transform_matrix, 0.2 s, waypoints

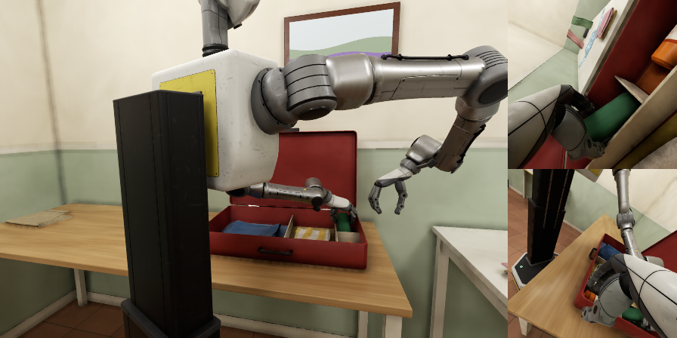R 562 -262 233, -8 -4 -100, -43 90 0, 39, tips 14 23 134, 25 78 135, 6 79 135, -12 79 132. L 777 -12 82, 48 11 -87, -46 88 -14, 50, tips 13 -16 134, 25 -81 135, 7 -82 136, -11 -82 131. Base. Camera -393 -532 509, 73 67 -14, 67 -74 -2
right matrix: -0.899 -0.430 -0.080 0.562 -0.428 0.903 -0.036 -0.262 0.088 0.002 -0.996 0.233; gripper: 0.039; thumb: 0.014 0.023 0.134; index: 0.025 0.078 0.135; middle: 0.006 0.079 0.135; ring: -0.012 0.079 0.132
left matrix: -0.747 -0.457 0.483 0.777 -0.465 0.878 0.112 -0.012 -0.475 -0.141 -0.868 0.082; gripper: 0.050; thumb: 0.013 -0.016 0.134; index: 0.025 -0.081 0.135; middle: 0.007 -0.082 0.136; ring: -0.011 -0.082 0.131
base: 0.000 0.000 0.000

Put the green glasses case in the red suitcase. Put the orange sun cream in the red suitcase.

right thumb: 0.014 0.023 0.135; index: 0.025 0.079 0.136
left matrix: -0.745 -0.457 0.486 0.777 -0.465 0.878 0.112 -0.011 -0.478 -0.142 -0.867 0.083; gripper: 0.051; thumb: 0.013 -0.015 0.134; index: 0.025 -0.082 0.135; middle: 0.007 -0.083 0.136; ring: -0.011 -0.083 0.131
